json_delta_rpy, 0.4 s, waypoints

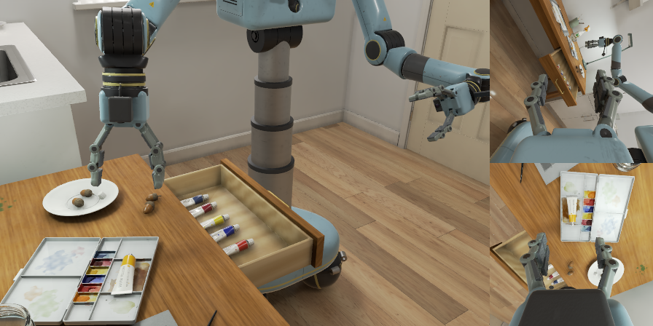R 507 -627 246, 19 -15 -97, -45 -89 5, 80. L 554 26 240, 11 -98 -14, -44 -17 88, 80. Camera 1124 -781 589, -76 46 -45, 52 86 0

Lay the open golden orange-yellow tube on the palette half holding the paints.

{"right": {"position": {"x": -0.9, "y": 0.1, "z": 2.6}, "rotation": {"roll": 0.1, "pitch": 0.0, "yaw": -0.4}}, "left": {"position": {"x": -0.1, "y": -0.4, "z": -0.1}, "rotation": {"roll": -0.1, "pitch": 0.4, "yaw": 0.1}}}
